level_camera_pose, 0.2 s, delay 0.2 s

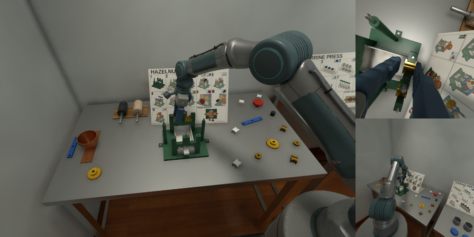R -19 599 684, -20 98 -3, -10 1 99, 34. Base. Camera 713, -1 67 74, 100 2 0
R495650421480598497490501599034 B500500500

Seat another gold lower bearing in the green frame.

R503635421481598497485500599034
